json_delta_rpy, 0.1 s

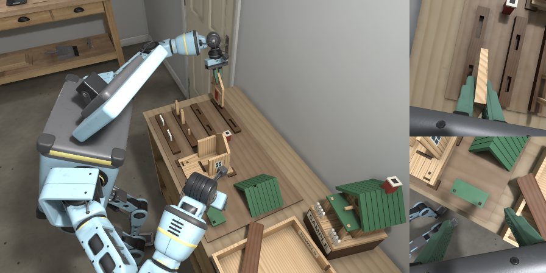R 456 -241 1090, 19 32 -93, 86 -51 0, 80. L 559 494 1049, 12 -32 -94, -94 -34 -1, 12. Base. Camera 397 -718 1923, 5 68 -73, 100 -7 0

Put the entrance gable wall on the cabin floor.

{"left": {"position": {"x": -21.1, "y": -6.8, "z": 12.9}, "grip": 0.00}}
